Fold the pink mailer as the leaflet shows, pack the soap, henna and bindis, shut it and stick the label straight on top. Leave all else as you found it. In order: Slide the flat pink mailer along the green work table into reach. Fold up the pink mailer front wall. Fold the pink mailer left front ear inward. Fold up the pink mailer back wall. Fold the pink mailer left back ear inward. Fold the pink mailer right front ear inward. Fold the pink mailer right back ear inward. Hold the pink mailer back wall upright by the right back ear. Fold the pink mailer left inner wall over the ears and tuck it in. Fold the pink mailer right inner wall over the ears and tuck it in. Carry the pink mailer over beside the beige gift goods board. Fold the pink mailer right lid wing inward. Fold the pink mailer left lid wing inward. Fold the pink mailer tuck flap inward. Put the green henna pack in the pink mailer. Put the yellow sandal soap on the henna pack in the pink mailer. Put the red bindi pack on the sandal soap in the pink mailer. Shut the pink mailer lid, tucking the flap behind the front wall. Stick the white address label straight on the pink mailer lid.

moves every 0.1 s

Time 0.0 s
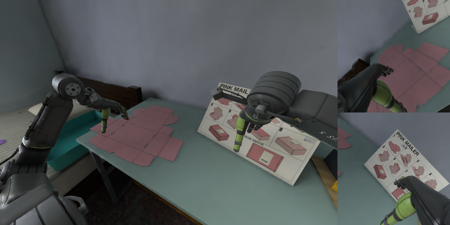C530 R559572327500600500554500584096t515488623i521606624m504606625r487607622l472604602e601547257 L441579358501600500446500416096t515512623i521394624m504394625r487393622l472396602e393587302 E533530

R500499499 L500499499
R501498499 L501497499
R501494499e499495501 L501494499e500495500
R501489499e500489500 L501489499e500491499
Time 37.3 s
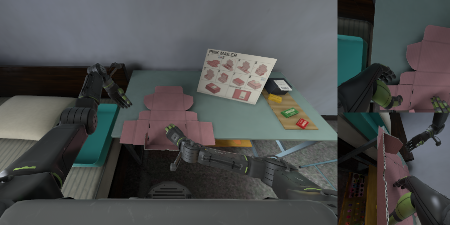C553 R508661325520585549423483561096t514486622i521597627m504607626r487607622l472604602e591614266 L441635367566553448524418447050t515485624i521421626m504420625r488420622l472418609e425587304 E500553

R505508496515500499500t502502501i500496501
R505509497516500499500i501497501
R505509498516500499500t503502501
R505509498515500499500i501498500
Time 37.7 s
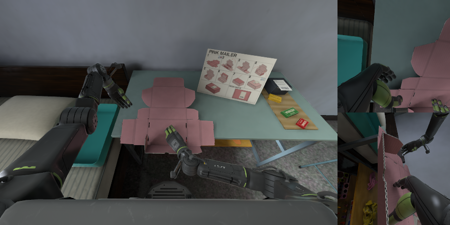C553 R508661324521571567423470556096t513488623i520598627m504607626r487607622l472604602e590619258 L441635367566553448524419447050t515485624i521421626m504420625r488420622l472418609e425586304 E500553

R505508499511500499500t504501501i501499500
Ri502500500
R504505502501500500500t505500500
Rt505499500i503499500
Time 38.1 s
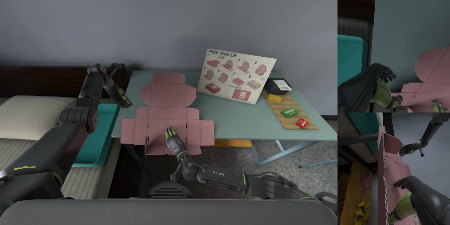C553 R508662324521564574422464552096t513489623i520600626m504607626r487607622l472604602e589620255 L441635367566553448524418447050t515485624i521421626m504420625r488420622l472418609e425586304 E500553

hold
Rt506499500
R504506503t506498500
Ri503498501 L506503502500498497500
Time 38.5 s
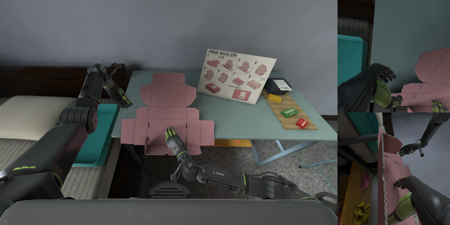C553 R508662324520564574422464552096t513489623i520600625m504607626r487607622l472604602e589620255 L441635367566553448524419447050t515485624i521421626m504420625r488420622l472418609e425586304 E500553

Rt507498500i503497501 L514510506500496492500r500501500
L519510506500494488500
L519505503500493486500m500501500
Rt507498500i503497501 L517502500499493485500l500501500
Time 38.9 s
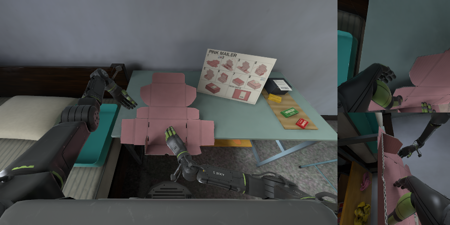C553 R508662324520564574422464552096t514488623i520600626m504607626r487607622l472604602e589620255 L448638369578542453515415449050t515485624i521421626m504421625r488421622l472418609e426586305 E500553

L517501499499493485500t500499500i500501500m500501500r500501500
Rt508498500 L518501499499493484500
Ri504497501 L518501499499493484500i500501500m500501500r500501500
L519501499499494484500t500497500i500502500r500502500l500502500
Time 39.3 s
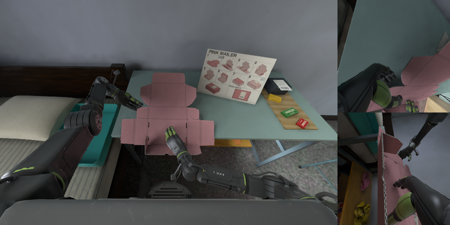C553 R508662324520564575422464552096t514488623i520599626m504607626r487607622l472604602e589620255 L456637369590521461499413451048t515485624i521422626m504422625r488421622l472419609e427590303 E500553

L520502498499494485500t501491499i500505499m500503499r500503500l500503500
L521502498499494485500t500497500i500502500m500501500
Ri503498500 L522502498499495485500t500492499i500505500m500503500r500502500l500502500
L522500498500496485500t500499500i500501500m500500501
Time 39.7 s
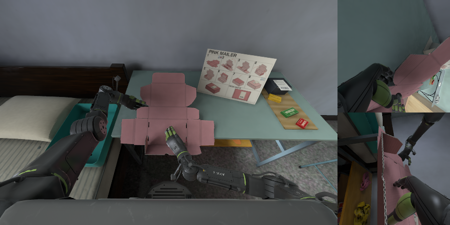C553 R508661324520563575422464552096t515488623i521599626m504607626r487607622l472604602e589620255 L465637369595499469483414452039t515479624i521426625m504424625r488424622l472422609e430596300 E500553

L522498497500497486500t500493499i500504500m500502500
R504506503496500499500t508498500i503497501 L516498495504500490500t500504501i500498500
R504505504490500500500 L507499495511503495500i500498500
R503504505485501500500i503496501 L501501494516505497500
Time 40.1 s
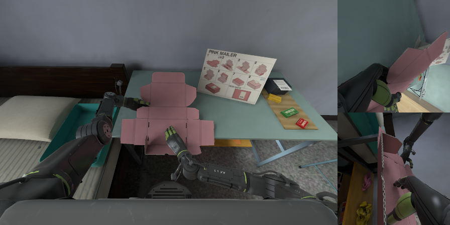C553 R508661324520568571422467553096t517487623i521600625m504607626r487607622l472604602e590619256 L471636367594487468471421446038t515479624i521425625m504426625r488425622l472423609e433600298 E500553

R503504505484501499500i503495502e502491518 L500502495517505498500
R503505506484501499500i503494502 L500504495516505499500
R503505506483501499500t502500500 L500504494516505499500i500503500
R503506506482502498500t501500500i504496501 L499505492516504499500i500505500
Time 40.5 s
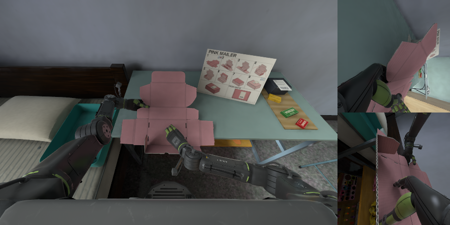C553 R508661325517581556422476558096t521486623i520599626m504607626r487607622l472604602e592616263 L471638365591494459465438430042t515480625i521421626m504425625r488425622l472423609e432600298 E500553

R504507505482502497500t496501500i504497500 L499506491516504499500
R504508505482502496500t494501500i505498500 L500507490517504500500i500508499
R504508505482502496500i505498500 L500507490518503501500i500509499
R504508504482502496500 L500508488517502501500m500502500
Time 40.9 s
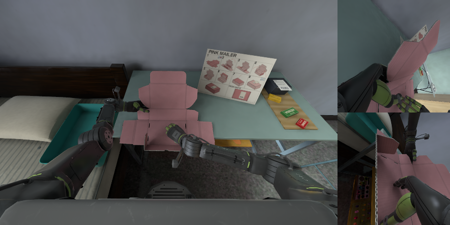C553 R508661326516592537422489562096t516488623i521600625m504607626r487607622l472604602e592612270 L470642361589505455462457418042t515481625i521422626m504425625r488425622l472423609e433606293 E500553

R503507503482502497500i504497501 L500507488517502500500i499509499
R502507501486501497500i503496501 L500505487518501501500
R502507500492501496500i503495501 L500501487518501501500i500508499
L500499486518501501500
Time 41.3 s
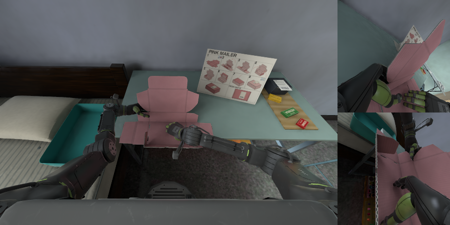C553 R508660326516596522422498563096t515488623i522599626m504607626r487607622l472604602e591609274 L471645356589517457461476411040t515481625i521425625m504426625r488425622l472423609e436614285 E500553

Ri502494501 L499499486517501501500t500499500i500508499r500501500l500502500
Ri502494502 L500499486517501501500
Ri502493502 L500500487517501501500t500498500m500501500r500502500l500501500
Ri502492502 L500501488518501501500i500504500l501501500
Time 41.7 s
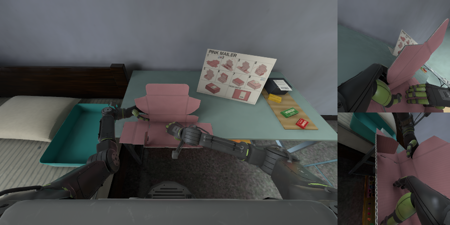C553 R508660326516596522422499563096t515487623i522599626m504607626r487607622l472604602e591609275 L470645352588529462461499408038t515480625i521428625m504427625r488426622l472424609e439619277 E500553

R503509498 L500502488518501501500t500498500m500501500e499511483
L500503488517500502500i500503500m500501500r500502500l500502500e495511481
Ri501493501 L501503488517500502500t500498499m500501500l500501500e494510481
L501503488518500501500t500496499i499504499r500507500l500507500e494508482
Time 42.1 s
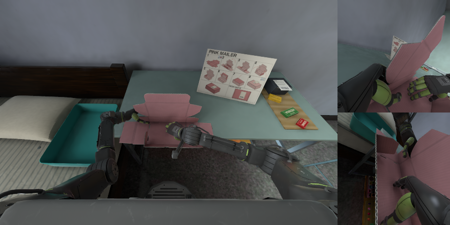C553 R508660326516596522422499563096t515487623i521598626m504607626r487607622l472604602e591609275 L470646348587541473460525412035t516478625i521427626m504428625r488428622l472426609e438624270 E500553

L501505488518500501500t499499500i500503499m500501500r500501500l500501500e493508482
Ri502492502 L501505488517500501500t500498500i500504499r500505500l500505500e493507483
L501506489516501500500t500493499i500506499m500502500e493505485
L501505492512501500500t501487497i499509499m500503499r500503500e494503490
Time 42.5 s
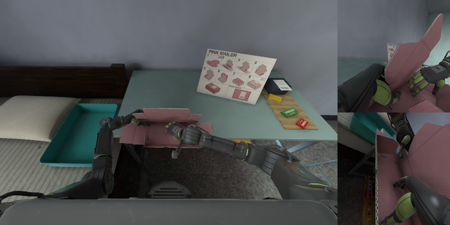C553 R508660326516596522422499563096t515487623i521598626m504607626r487607622l472604602e591609275 L471648344587547484460547421030t515474624i521428625m504429625r488433622l472431609e435626263 E500553

Ri502493501 L501503496506500500500t501486496i499510498m500504499
Ri502494501 Lt499506501i500501500m500501500r500496500l500496500
L500500499m500499501l500496500
hold
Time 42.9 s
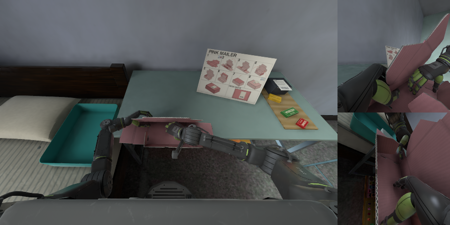C553 R508660326516596522422499563096t515488623i521598626m504607626r487607622l472604602e591609275 L471649343587548487461551424025t515471623i521431625m504432625r488431622l472429609e434627262 E500553

Li500500501
L501498503495501500500e494498503
L501496507487501500500i500501500e485494508
L500494511481500500500e480491511
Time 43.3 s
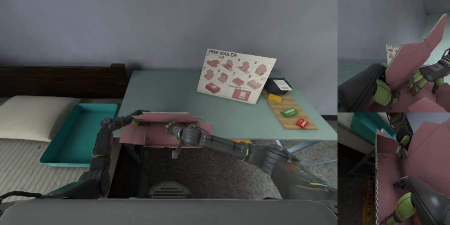C553 R508660326516596522422499563096t515488623i521598626m504607626r487607622l472604602e591609275 L471648344587546482460544420030t514475624i521429626m504431625r488430622l472428609e431626263 E500553

L500494512480500499500t501501500i500502499e484491514
Ri502493501 L496497511483497502500
L489501509487494507500m500499500r500499500l500499500
Ri503492502 L483504508490491511500
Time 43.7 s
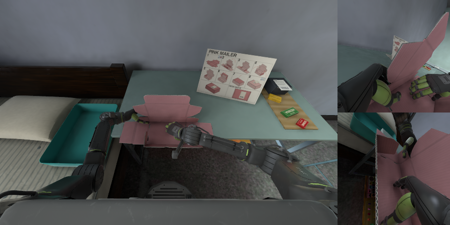C553 R508660326516596522422499563096t515488623i521598626m504607626r487607622l472604602e591609275 L469647349586544474462521410031t515476624i521429626m504431625r488430622l472428609e425623267 E500553

Ri502491502 L481506507491489512500t500501500
Ri502492502 L481506506493489513500
Ri502493501 L483506505496489514500
L486504503500488514500
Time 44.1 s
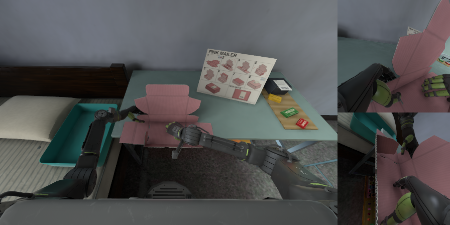C553 R508660326516596522422499563096t515488623i521598626m504607626r487607622l472604602e591609275 L461650352580558482475505403032t515477624i521429626m504430625r488429622l472427609e420623263 E500553

Ri503494501 L489503501504488514500
Ri502493502 L491502500506489515500i500503499
Ri502492502 L492501500507489515500t500499500m500501500r500501500l500501500
Ri502493501 L492501500507489515500t500497500r500506500l500506500
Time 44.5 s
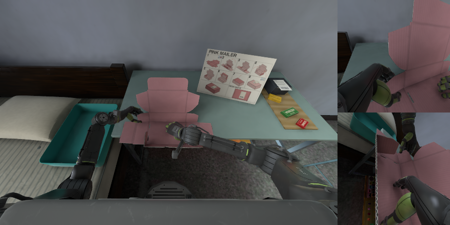C553 R508660326516596522422499563096t515488623i521598626m504607626r487607622l472604602e591609275 L456652353567575500491508401032t515477624i521430625m504430625r488429622l472427609e419626254 E500553

Ri503494501 L492502501506490515500t500492498i500504499m500502499
L493502501506490515500t501488497i500506499m500503499
L494502501506490516500t501486497i500507499m500504499
L497499494504494517500t501490498i500506499m500503499
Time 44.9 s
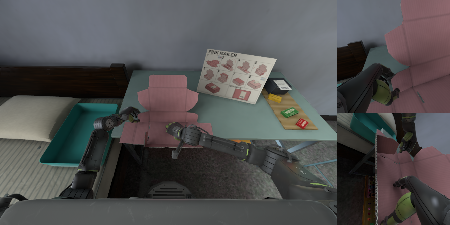C553 R508660327516596522422499563096t515488623i521598626m504607626r487607622l472604602e591609275 L452654354547587517504517401016t516465622i521435624m504433624r488435622l472433609e422628248 E500553

L501494485502499517500t499510503i500497501m500498501r500496500l500496500
L506491479500503517500i500494501
L510490479499504517500i500495502
Ri502493501 L515490483499504517500i500498501
